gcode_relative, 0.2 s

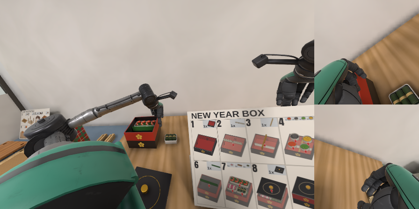R 657 135 237, 7 2 -100, 95 31 8, 18, tips 15 30 124, 20 63 125, 3 63 126, -13 63 122, -28 66 110. L 392 514 139, 1 0 -100, -66 -75 -1, 48, tips 15 -4 124, 15 -90 126, 7 -44 74, -10 -40 66, -22 -39 60. Base. Head 57 17. Camera 141 79 449, 45 80 -39, 83 -54 -16

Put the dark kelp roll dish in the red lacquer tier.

T1 G91 G1 X0.0 Y0.0 Z0.0 A0.0 B0.0 C0.0 S18.0
T2 G91 G1 X7.1 Y-16.2 Z-34.2 A-0.1 B-0.6 C0.5 S48.3
